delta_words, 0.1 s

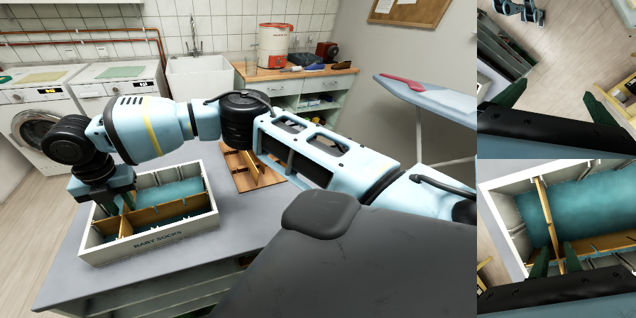R -291 394 267, 0 100 0, 94 0 34, 29. L -433 177 -201, 0 100 0, -69 0 -72, 110. Base. Head -46 41. Camera 468, 0 65 76, 100 0 0

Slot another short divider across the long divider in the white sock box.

R right 16 up 35 away 14 tipaway 0 L right 0 B500500500
